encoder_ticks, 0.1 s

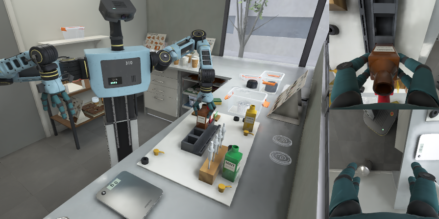R joints 93 93 -65 141 113 -107 18, 280 -300 300, 0 0 -100, 83 56 0, 112, tips 19 -66 131, 19 66 131, -19 66 131, -19 -66 131. L joints 37 117 -57 136 -87 63 -119, 280 401 141, 0 0 -100, -81 -59 0, 48, tips 19 32 130, 19 -32 131, -19 -32 131, -19 32 131. Torso joints 818. Base. Camera 1114 -191 667, -82 35 -45, 39 92 0
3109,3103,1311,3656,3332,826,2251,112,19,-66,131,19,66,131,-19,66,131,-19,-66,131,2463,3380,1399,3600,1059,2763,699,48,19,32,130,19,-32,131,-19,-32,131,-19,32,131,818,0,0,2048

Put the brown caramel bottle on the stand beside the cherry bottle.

3108,3104,1310,3657,3332,827,2250,112,19,-66,131,19,66,131,-19,66,131,-19,-66,131,2444,3361,1382,3594,1023,2740,716,33,19,2,119,19,14,108,-19,14,108,-19,-14,108,818,0,0,2048
